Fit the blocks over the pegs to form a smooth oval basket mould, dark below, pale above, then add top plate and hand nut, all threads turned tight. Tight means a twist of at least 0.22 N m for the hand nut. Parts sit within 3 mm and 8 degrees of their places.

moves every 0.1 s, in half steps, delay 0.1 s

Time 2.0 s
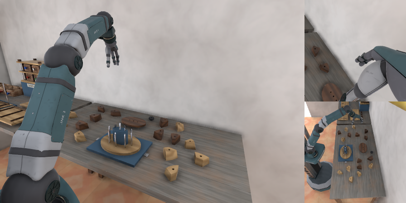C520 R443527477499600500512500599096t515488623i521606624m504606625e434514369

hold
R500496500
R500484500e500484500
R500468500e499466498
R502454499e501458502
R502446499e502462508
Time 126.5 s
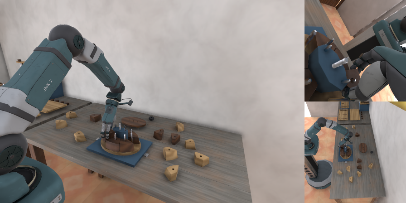C520 R447605420483599501490500400043t514514624i523572625m506572626e432500381

Rt500509499i500497499m500494498
R498498501t499500500i500499500m500499500
Rt499498500i500502500m500502500
Rt499496500i499504500m500504500
Rt499496500m500504500
Ri500503500
Rt499496499
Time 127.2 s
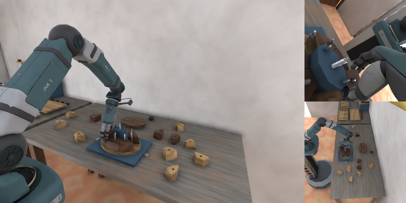C520 R447605420483599501490500400049t515512624i523576625m506576626e432500381

Rt498495499
hold
Rt497494500
R499496503t497494500
R499492503t497493500
R499480503
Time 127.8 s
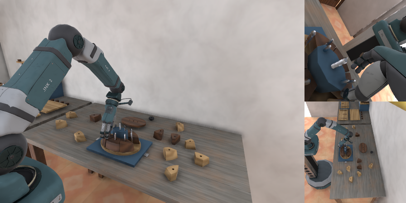C520 R447605420483599501490500400051t515511624i523578625m506577626e432500381

R499462503t496492499
R499450503
R499444503t496492499
R498450501t500501500i500502500m500503500
R499462498t502508501
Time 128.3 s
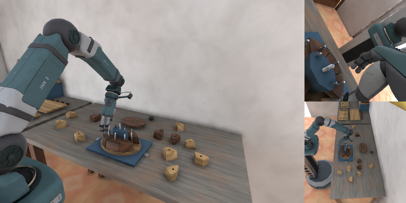C520 R447595421483599502490500400058t512504623i524578625m506577626e431496377

R499478498t503509501
hold
hold
Rt501502500
hold
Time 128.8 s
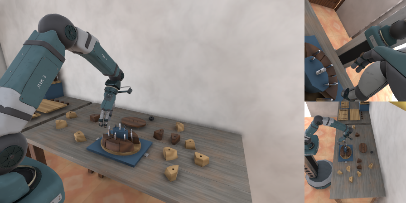C520 R447589421483599501490500400052t514513624i524579625m506580626e430494375

R500500504503498501500t501489500i500513500m500512499
R500500509508494503500t500484500i500517500m500517499
R497498521514486506500
R495496531522476509500
R493496544528466511500
R490496552535460512500
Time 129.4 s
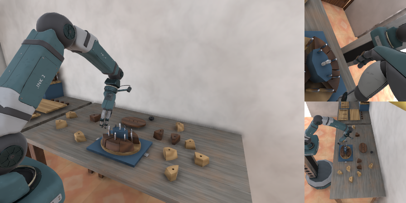C520 R446589425478597509501510400083t515498624i524596625m506596625e429493374

R487498560537454511500
R487500560538452508500
R485506561537452506500
R483510560536450505500
R481516561534450501500
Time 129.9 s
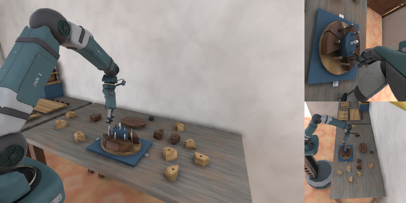C520 R442589442462588527538541417084t515497624i524596625m506597625e427491372

R480520559533450499500
R478522560532448497500
R476524559533448495500
R472524561532448493500
R469524560531448491500
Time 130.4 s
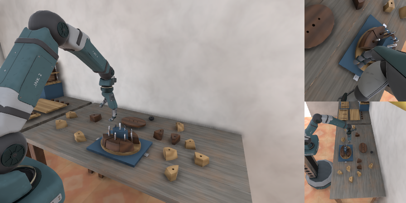C520 R435594458448580530569560459084t515497624i524596625m506597625e424492374

R469524560532448489500
R467524559531450487500
R465522560530450485500
R462522559530450483500
R461522557531450480500
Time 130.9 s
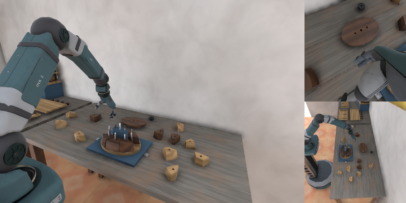C520 R426600474443578525582555514084t515497624i524596625m506597625e421496380

R459522556530452479500
R456522555531452476500
R455522553530454474500
R454524552530456474500
R455524549528460475500
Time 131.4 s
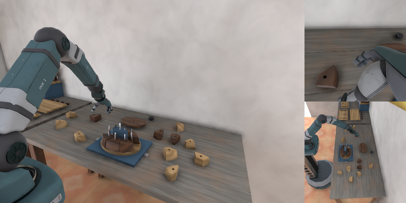C520 R416606489450584521573528562084t515497624i524596625m506597625e417502386

R460526540524466477500
R469526531520474481500
R478524520513484489500
R489518510506494495500
R496510502
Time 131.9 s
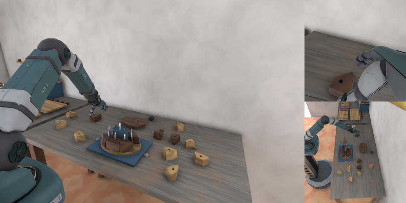C520 R407612499459588525555502583084t515497624i524596625m506597625e414510393

hold
R500502500
R500502500500500500500
hold
R500502500t501506500i500494500m500494500
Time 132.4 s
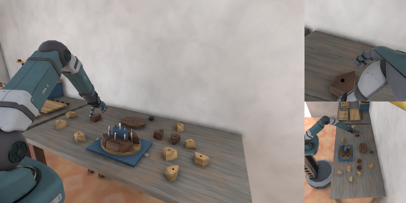C520 R406614499460588526554500584084t515497624i524596625m506597625e414511393

R500508500
R500516500t500506500i500495500m500494500
R500526500t500506500i500494500m501495500
R500526500502500499500t500506500i500494500m501495500
R500522500t500506500i500494500m500495500
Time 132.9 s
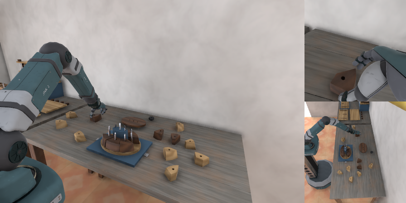C520 R406617499460588526554500584070t515504624i523589625m506590625e414513395

R500512500t500505500i500495500m500495500
Rt500505500i500495500m500495500
Rt500505500i500495500m500495500
Rt500500501i500499500m500500501
Rt500506500i500498500m500498500
Rt500513499i500495500m500495499
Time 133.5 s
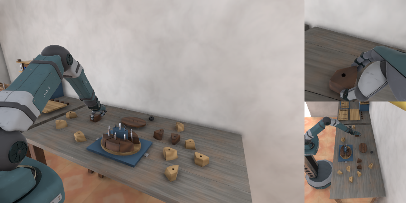C520 R406620499460588526554500584059t515509625i524582625m506584625e414515396

Rt501518498i499493500m500493499
Rt501516498m500492498
Rt501517498i499492499m500490498
hold
hold
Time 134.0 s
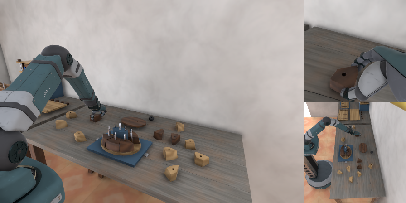C520 R406620499460588526554500584055t515512624i524580625m506584625e414515396

R499496498499498498500
R500492496497494495500
R499486494491486487500
R501482493486478480500
R499482489480470474500
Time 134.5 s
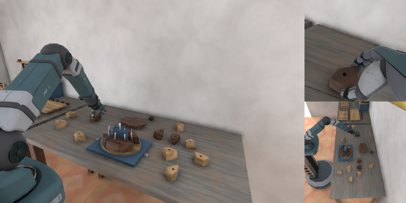C520 R406618498464591519548500588055t515512624i524580625m506584625e414513395

R499484485478462469500
R501486484475456468500
R501488484476454469500
R498492483475452472500
R498496483476450474500
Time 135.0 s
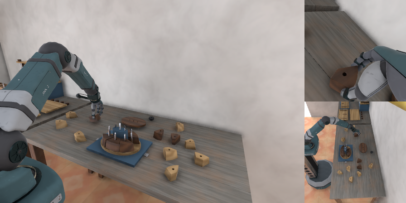C520 R408615493490599490513511598055t515512624i524580625m506584625e413512394

R498498483475450477500
R499500480476450478500
R499500480477448480500
R499500480476446483500
R499500480474446484500
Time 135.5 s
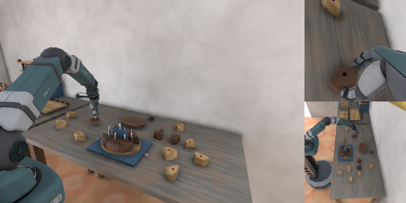C520 R408615487520594471472534590055t515512624i524580625m506584625e412517397

R501502479475446486500
R501500479477446489500
R500500478476446492500
R500500478475444495500
R500502478476444496500
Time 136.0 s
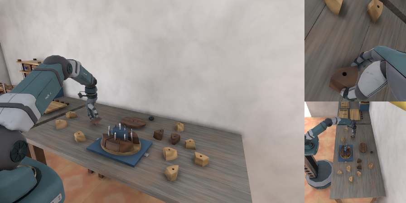C520 R410615481546583468438555556055t515512624i524580625m506584625e410524400

R502502477475444499500
R502500477476444501500
R504500476475446503500
R504500476474446506500
R504500476473446509500
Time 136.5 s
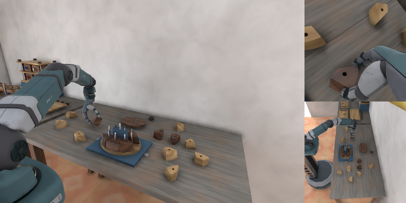C520 R411615475560577479422562505055t515512624i524580625m506584625e408531403

R504500476474446511500
R503500474475446512500
R503500474474448515500
R504502476473448518500
R505504478472450520500
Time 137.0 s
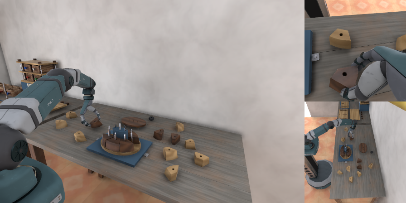C520 R412615469559580490426548452055t515512624i524580625m506584625e407537405

R505504475473452522500
R506502477472452525500
R506502477473454527500
R505504479474458529500
R505508482478466524500
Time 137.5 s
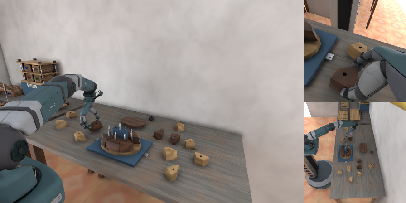C520 R413616463543590492449517415055t515512624i524580625m506584625e408544407

R502510486483474520500
R502510490488484512500
R502512495495492507500
R500510500
R500506500498500501500
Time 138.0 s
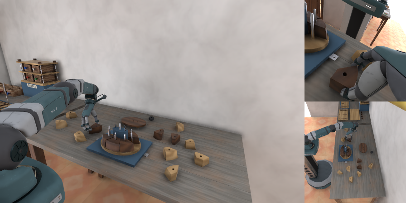C520 R413619460531594488464500407055t515512624i524580625m506584625e409550408

hold
R500502500500500500500
hold
hold
Rt500512499i499495500m501492499
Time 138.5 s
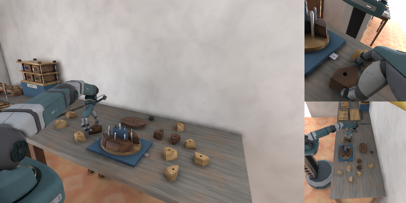C520 R413620460531594488464500407055t515512624i524580625m506584625e409552408

Rt500504500i499498500m500497500
Rt500499500i500501500m500501500
Rt500497500i500503500m500503500
Rt500495500i500505500m500506500
Rt500493500i500508500m500507500
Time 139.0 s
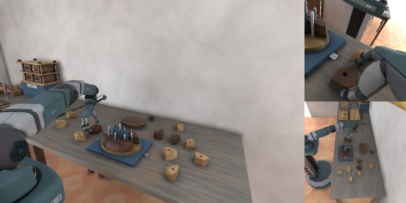C520 R413620460531594488464500407059t515510624i524582625m506586625e409552408

Rt500495500m500503500
Rt500498500i500503500m500499500
hold
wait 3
R500492500t500498500i500502500m500502500
R500486500502502499500
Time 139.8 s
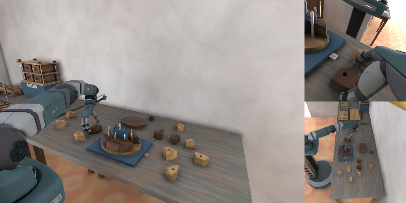C520 R413620460531594488464500407069t515505624i524589625m506589625e409552408

R499478498508506494500
R501476497513512489500
R501474497522522485500
R501478497529528481500
R501480497534536479500
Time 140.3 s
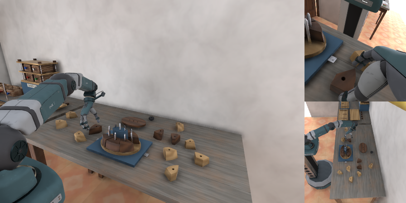C520 R413615460537593494456512411072t515503624i524590625m506591625e408539405

R502484499535540480500
R504486498536542482500
R504488498538544486500
R504490500537544489500
R504492500536546491500
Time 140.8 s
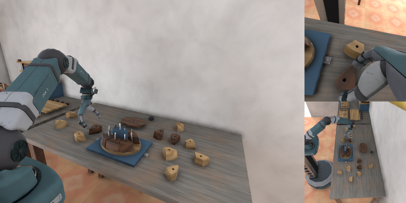C520 R414610460553585506433546442072t515503624i524590625m506591625e409516396

R504494500536546496500
R504496500537546497500
R503498501536548500500
R504502503535548503500
R504504503534546506500
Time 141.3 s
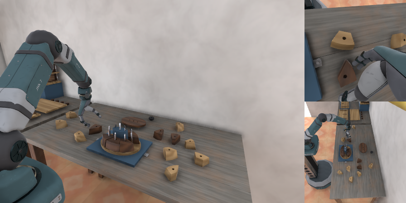C520 R415609461560580508420560494072t515503624i524590625m506591625e410503387

R503504501536546509500
R503506501535546512500
R502506499534546514500
R503508501535546516500
R504506500534544519500
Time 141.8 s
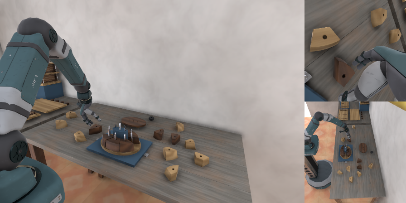C520 R416611461556583508424547546073t515503624i524590625m506591625e412495379

R504506500535542521500
R504506498534540523500
R504506498531534523500
R504506498526528521500
R504504500519520515500
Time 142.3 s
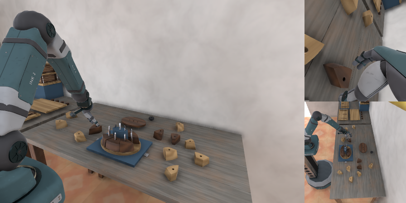C520 R417613461543589516443513581073t515503624i524590625m506591625e413492376

R503502501512512510500
R502502499506506504500
R502500499503502501500
R500500500
hold
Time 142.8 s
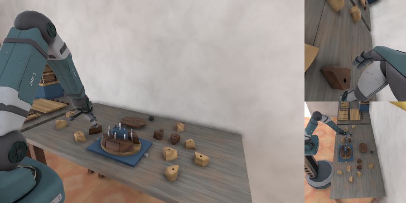C520 R417613461537591521452500588073t515503624i524590625m506591625e414492376

Rt500505500i499495500m500495500
R500506500
R500512500i500495500m500495500
R500522500t500504500i500495500m500495500
R500528500499498498500t500504500i500495500m500495500
R498524501t500504500i500495500m500495500
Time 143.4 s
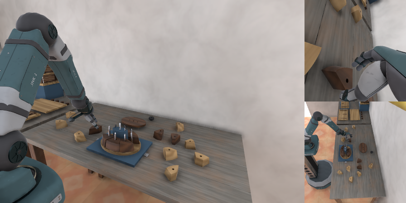C520 R417616461537591520452500588062t515508624i524584625m506585625e414494377

R498516501502498499500t500504500i500495500m500495500
Rt500504500i500495500m500495500
Rt500504500i500495500m500495500
Rt500504500i500495500m500495500
Rt500499500i500501500m500495500
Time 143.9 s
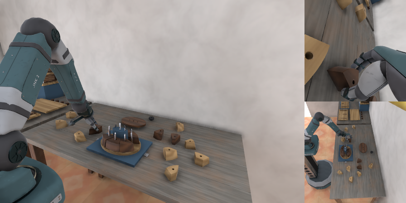C520 R417620461538590521451500587049t515513625i524577626m506577626e414496380

Rt500503500i500499500m500499500
Rt500506499i500498499m500500499
hold
Rt500507499i499496499m500498499
Rt501505500i499495500
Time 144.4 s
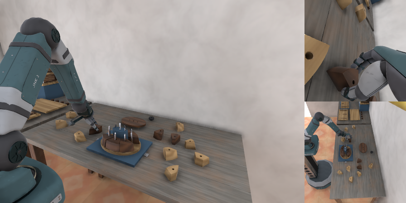C520 R417620461538590521451500587047t515514624i524577625m506576625e414496380

hold
hold
R500500500497504504500
R503500501496508506500
R504500503495514512500
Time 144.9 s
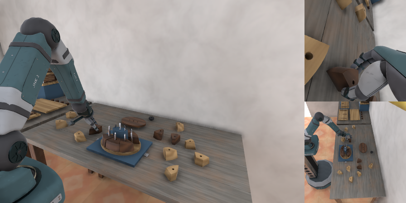C520 R417620461537591520452500588047t515514624i524576625m506575625e414496380

R504500503493522517500
R504500503493526521500
R504500503493526521500
R504500503493528521500
R504500503495528521500
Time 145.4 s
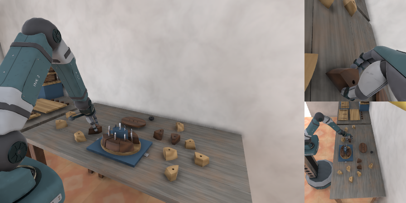C520 R417620461525596509469500595046t515514624i524576625m506575625e415496380

R505500502496528520500
R504500500497530521500
R504500500497530521500
R504500500499528521500
R504500500501528520500
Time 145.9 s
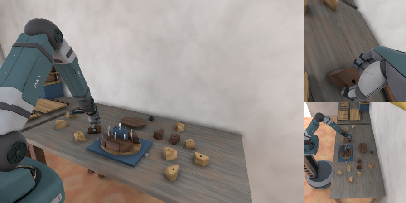C520 R417620461507600500496500600046t515514625i524576625m506574625e416496380

R504500500502530521500
R506500499503530521500
R505500497505528520500
R504500498505528520500
R504500498505528520500
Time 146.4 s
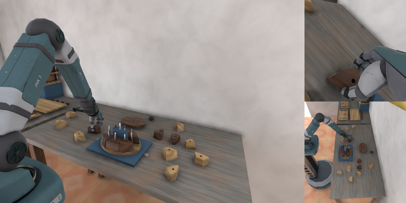C520 R417620461488599503523500597045t515514625i524576625m506574625e417496380

R505502497508528521500
R505500497510528520500
R503500496510526520500
R503502496509522518500
R503502496507516514500
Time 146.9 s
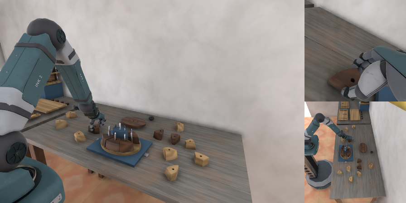C520 R418620461471595516547500588045t515514625i524576625m506575625e418496380

R501502497504512509500
R500500500503506505500
R500500500
hold
hold
